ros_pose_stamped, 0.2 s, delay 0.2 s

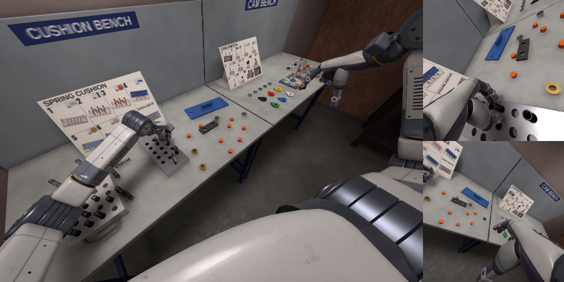R 352 -516 337, 0 0 -100, 100 0 0, 96, tips 15 -12 123, 23 106 124, 6 106 125, -10 41 66, -21 39 60. L 625 -20 69, -1 0 -100, -86 51 1, 26, tips 14 -26 124, 23 -68 125, 6 -67 125, -10 -41 60, -22 -41 54. Base. Camera 120 -32 586, 59 -27 -76, -41 -91 0
right_pose: {position: {x: 0.3523, y: -0.5158, z: 0.3374}, orientation: {x: -0.707, y: -0.707, z: 0.000, w: 0.000}}
right_gripper: {position: 0.0960}
right_thumb: {thumb_x: 0.0151, thumb_y: -0.0123, thumb_z: 0.1230}
right_index: {index_x: 0.0232, index_y: 0.1055, index_z: 0.1243}
right_middle: {middle_x: 0.0059, middle_y: 0.1063, middle_z: 0.1253}
right_ring: {ring_x: -0.0104, ring_y: 0.0406, ring_z: 0.0665}
right_little: {little_x: -0.0211, little_y: 0.0385, little_z: 0.0599}
left_pose: {position: {x: 0.6253, y: -0.0203, z: 0.0687}, orientation: {x: 0.493, y: -0.870, z: -0.001, w: 0.004}}
left_gripper: {position: 0.0265}
left_thumb: {thumb_x: 0.0144, thumb_y: -0.0263, thumb_z: 0.1244}
left_index: {index_x: 0.0235, index_y: -0.0682, index_z: 0.1252}
left_middle: {middle_x: 0.0061, middle_y: -0.0674, middle_z: 0.1252}
left_ring: {ring_x: -0.0099, ring_y: -0.0413, ring_z: 0.0598}
left_little: {little_x: -0.0222, little_y: -0.0409, little_z: 0.0544}
base: {forward: 0.0000, left: 0.0000, turn_left: 0.000}

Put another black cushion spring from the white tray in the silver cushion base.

right_pose: {position: {x: 0.3524, y: -0.5158, z: 0.3374}, orientation: {x: -0.707, y: -0.707, z: 0.000, w: 0.000}}
right_thumb: {thumb_x: 0.0149, thumb_y: -0.0120, thumb_z: 0.1231}
right_index: {index_x: 0.0231, index_y: 0.1057, index_z: 0.1242}
right_middle: {middle_x: 0.0060, middle_y: 0.1063, middle_z: 0.1253}
right_ring: {ring_x: -0.0105, ring_y: 0.0409, ring_z: 0.0667}
right_little: {little_x: -0.0207, little_y: 0.0385, little_z: 0.0597}
left_pose: {position: {x: 0.6045, y: 0.0052, z: 0.1138}, orientation: {x: 0.447, y: -0.894, z: -0.001, w: 0.004}}
left_gripper: {position: 0.0261}
left_thumb: {thumb_x: 0.0145, thumb_y: -0.0256, thumb_z: 0.1245}
left_index: {index_x: 0.0234, index_y: -0.0677, index_z: 0.1254}
left_middle: {middle_x: 0.0061, middle_y: -0.0670, middle_z: 0.1252}
left_ring: {ring_x: -0.0099, ring_y: -0.0404, ring_z: 0.0650}
left_little: {little_x: -0.0213, little_y: -0.0394, little_z: 0.0586}
base: {forward: 0.0000, left: 0.0001, turn_left: 0.000}
